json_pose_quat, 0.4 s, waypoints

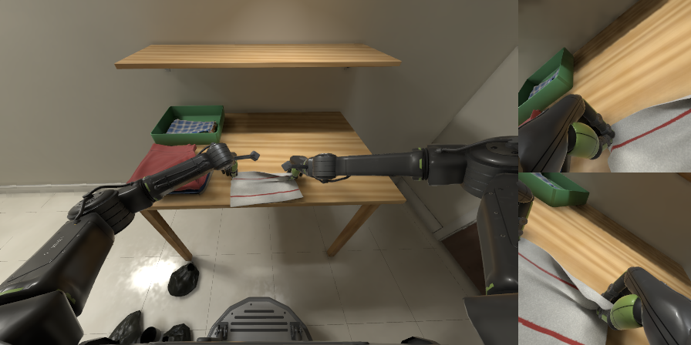R 570 -125 26, 11 18 -98, 99 10 13, 0, tips 14 42 124, 20 52 126, 2 47 125, -13 47 121, -27 49 109. L 598 101 16, 4 -3 -100, -99 -10 -4, 0, tips 13 -41 123, 22 -46 124, 2 -47 125, -12 -47 122, -27 -48 110. Base. Head 0 46. Camera 104 -1 533, 69 0 -72, 0 -100 0
{"right": {"position": [0.570, -0.125, 0.026], "rotation": [0.018, -0.663, -0.742, -0.102], "gripper": 0.000, "thumb": [0.014, 0.042, 0.124], "index": [0.020, 0.052, 0.126], "middle": [0.002, 0.047, 0.125], "ring": [-0.013, 0.047, 0.121], "little": [-0.027, 0.049, 0.109]}, "left": {"position": [0.598, 0.101, 0.016], "rotation": [0.005, -0.740, 0.672, -0.026], "gripper": 0.000, "thumb": [0.013, -0.041, 0.123], "index": [0.022, -0.046, 0.124], "middle": [0.002, -0.047, 0.125], "ring": [-0.012, -0.047, 0.122], "little": [-0.027, -0.048, 0.110]}, "base": [0.000, 0.000, 0.000], "head": [-0.001, 0.800]}

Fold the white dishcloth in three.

{"right": {"position": [0.569, -0.125, 0.026], "thumb": [0.019, 0.069, 0.111], "index": [0.019, 0.033, 0.118], "middle": [0.005, 0.039, 0.121], "little": [-0.028, 0.050, 0.109]}, "left": {"position": [0.595, 0.101, 0.029], "rotation": [0.003, -0.740, 0.672, -0.041], "thumb": [0.018, -0.068, 0.111], "index": [0.019, -0.033, 0.118], "middle": [0.005, -0.039, 0.120]}}
